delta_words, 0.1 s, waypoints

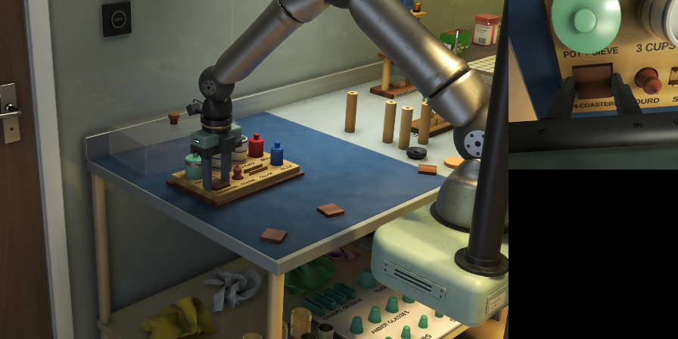R -67 699 1594, 0 100 0, 71 0 70, 43. Camera 738, 1 39 92, 100 -3 0

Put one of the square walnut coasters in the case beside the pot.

R right 0 tipaway 0 open 10
